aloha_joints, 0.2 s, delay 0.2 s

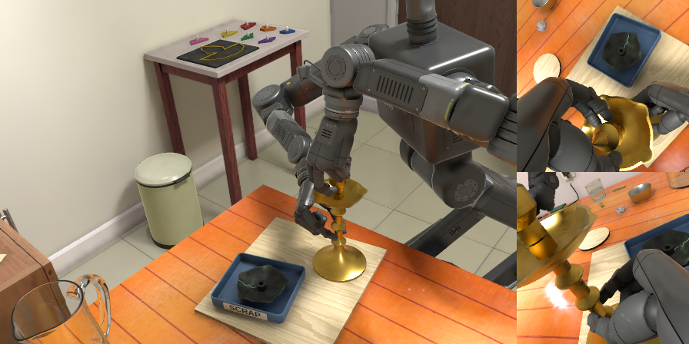R joints 75 11 -89 106 -146 29 -73, 357 247 91, -42 78 -46, 88 47 0, 4, tips 16 34 124, 16 60 125, 7 45 63, -10 43 56, -22 42 51. L joints -33 116 69 126 -74 96 -93, 355 253 233, -36 -19 -91, -81 -42 41, 36, tips 15 -22 124, 24 -73 125, 6 -73 125, -10 -42 56, -22 -41 51. Torso joints 185. Base. Camera 635 1002 758, -14 -83 -53, -97 23 -10
[-0.576, 2.030, 1.203, 2.201, -1.285, 1.673, -1.631, 0.38, 0.015, -0.022, 0.124, 0.024, -0.073, 0.125, 0.006, -0.073, 0.125, -0.010, -0.042, 0.056, -0.022, -0.041, 0.051, 1.302, 0.189, -1.551, 1.847, -2.556, 0.513, -1.269, 0.04, 0.016, 0.034, 0.124, 0.016, 0.060, 0.125, 0.007, 0.045, 0.063, -0.010, 0.043, 0.056, -0.022, 0.042, 0.051, 0.185, 0.000, 0.000, 0.000]

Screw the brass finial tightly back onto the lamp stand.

[-0.512, 2.112, 1.114, 2.197, -1.151, 1.789, -0.594, 0.39, 0.015, -0.021, 0.124, 0.023, -0.074, 0.125, 0.006, -0.073, 0.125, -0.010, -0.041, 0.062, -0.021, -0.039, 0.058, 1.297, 0.188, -1.554, 1.841, -2.560, 0.513, -1.271, 0.00, 0.016, 0.049, 0.119, 0.018, 0.044, 0.119, 0.007, 0.045, 0.063, -0.010, 0.043, 0.056, -0.022, 0.042, 0.051, 0.186, 0.000, 0.000, 0.000]
